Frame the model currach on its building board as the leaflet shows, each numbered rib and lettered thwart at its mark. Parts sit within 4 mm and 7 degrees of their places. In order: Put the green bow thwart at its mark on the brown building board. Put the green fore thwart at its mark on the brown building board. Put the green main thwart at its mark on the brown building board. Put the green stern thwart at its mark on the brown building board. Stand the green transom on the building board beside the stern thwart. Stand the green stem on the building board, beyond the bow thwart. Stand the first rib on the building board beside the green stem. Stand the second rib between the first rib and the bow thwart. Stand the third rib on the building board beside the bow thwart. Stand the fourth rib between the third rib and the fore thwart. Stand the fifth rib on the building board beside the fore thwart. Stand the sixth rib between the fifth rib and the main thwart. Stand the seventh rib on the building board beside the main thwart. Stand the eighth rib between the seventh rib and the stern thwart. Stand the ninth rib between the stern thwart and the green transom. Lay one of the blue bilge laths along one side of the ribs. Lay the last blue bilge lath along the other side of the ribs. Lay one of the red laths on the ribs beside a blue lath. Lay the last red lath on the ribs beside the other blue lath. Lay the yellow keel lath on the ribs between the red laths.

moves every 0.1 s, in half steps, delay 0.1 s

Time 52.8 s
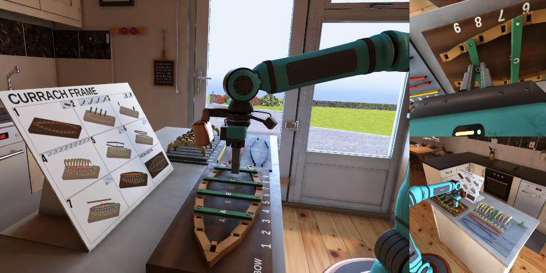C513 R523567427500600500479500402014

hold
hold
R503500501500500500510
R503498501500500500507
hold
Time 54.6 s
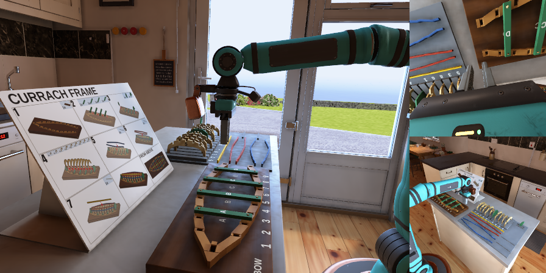C513 R516553453500600499479499402021

R468492625
R465492624
R465492624
R465492624
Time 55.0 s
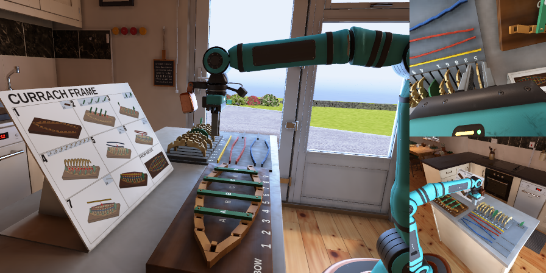C513 R510551475500600499479499402021

R465494624
R465496624
R465498624
R466502621
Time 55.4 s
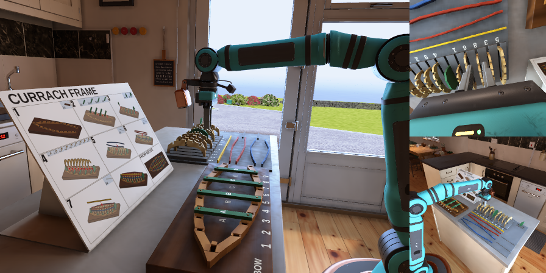C513 R504551498500600499479499402021

R467506616
R471510606
R476516587
R483520564
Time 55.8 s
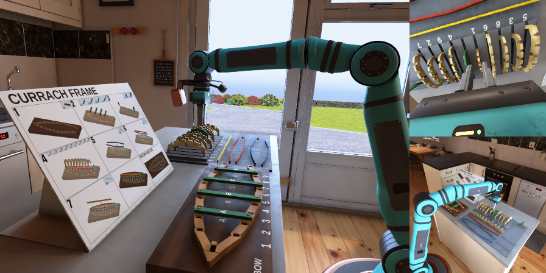C513 R498552518500600499479499402021

R490518537
R496512516
hold
hold
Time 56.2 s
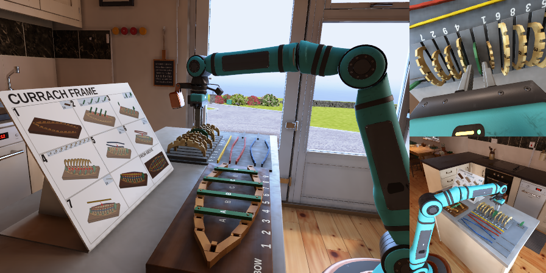C513 R496556525500600500479500402021

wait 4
R501496495
hold
hold
hold
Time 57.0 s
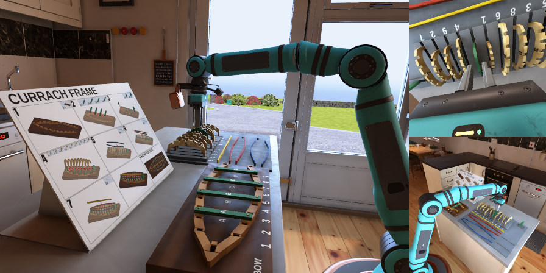C513 R496556524500600500479500402021

hold
R501514497
R502528496
R502538496
R502536499
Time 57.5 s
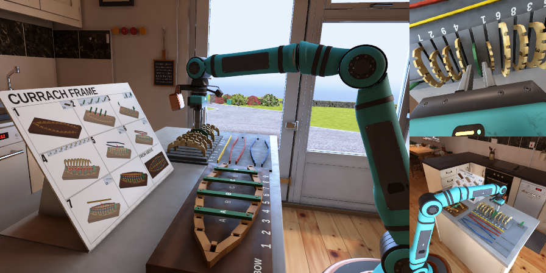C513 R496558524500600500479500402021

R502524499
R502514499
hold
hold
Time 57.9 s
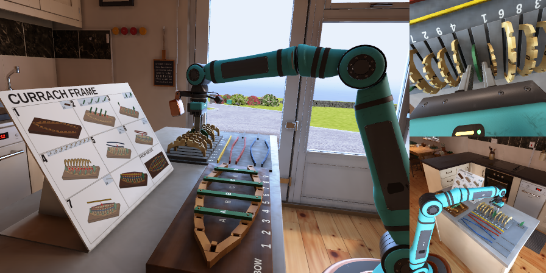C513 R496563524500600500479500402021

hold
R501498497501500502479
hold
hold
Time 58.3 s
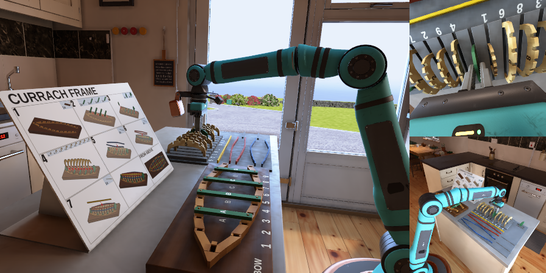C513 R496564524500600500479500402006

hold
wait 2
R502470496
R503440493
R507404481
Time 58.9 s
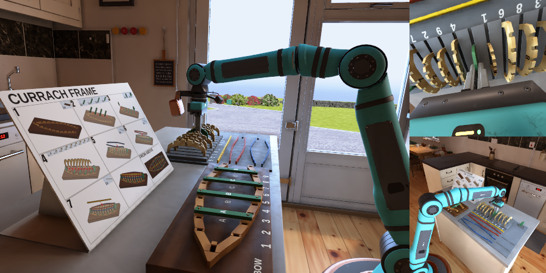C513 R496562524500600500479500402005

R514390466
R524392439
R534408414
R542434392
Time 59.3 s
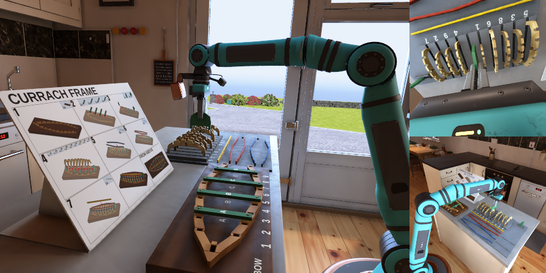C513 R498544517499600500479500402005

R547458380
R548480375
R549496372
R550508371
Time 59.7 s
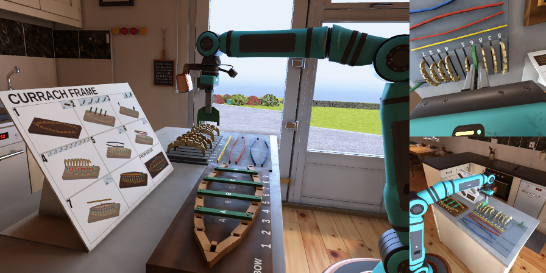C513 R506537497500600501479501402005

R550516371
R549520372
R549524372
R548528375
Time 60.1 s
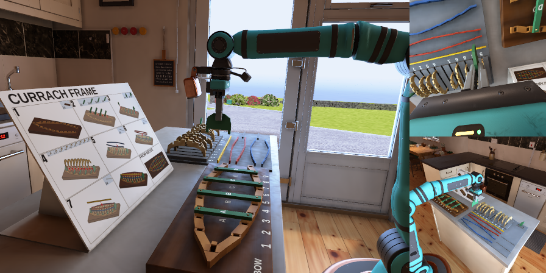C513 R514541474500600501479501402005

R548530375
R547534380
R543536390
R537540410
